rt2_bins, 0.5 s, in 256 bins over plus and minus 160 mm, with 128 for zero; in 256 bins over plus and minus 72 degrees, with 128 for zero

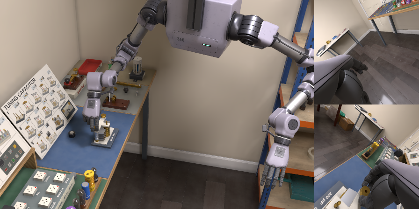R 370 -345 106, 0 0 -100, 92 39 0, 19, tips 15 30 124, 22 64 125, 5 64 125, -11 40 59, -27 38 55. L 328 449 126, 0 0 -100, -100 0 0, 96, tips 15 12 123, 26 -105 124, 5 -106 125, -16 -106 122, -40 -102 103. Base. Camera 1492 469 1158, -76 -34 -56, -43 90 4

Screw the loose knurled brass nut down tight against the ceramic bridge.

0 129 127 128 128 128 22 242 128 125 129 128 130 128 128 129 128 128 129 128 128 129 127 128 128 128 128 128 128 0 128 128 128 128 128 128 128 128 128 128 128 128 128 128 128 128 128 128
